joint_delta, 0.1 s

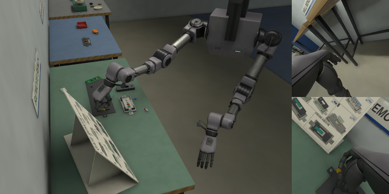R joints 68 19 30 0 -62 12, 730 -519 832, 0 0 -100, 89 -46 0, 3, tips 16 33 108, 22 58 110, 5 44 66, -12 41 58, -27 38 54. L joints 27 -14 65 163 55 -172, 623 26 596, 0 0 -100, -100 -1 0, 96, tips 15 12 123, 26 -105 124, 5 -106 125, -16 -106 122, -40 -102 103. Torso joints 277. Base. Camera 1644 136 1673, -75 -33 -57, -41 91 0

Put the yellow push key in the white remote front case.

R501500497500501500498t501504498i500496498m500501499r500500500l500501499 B500500500
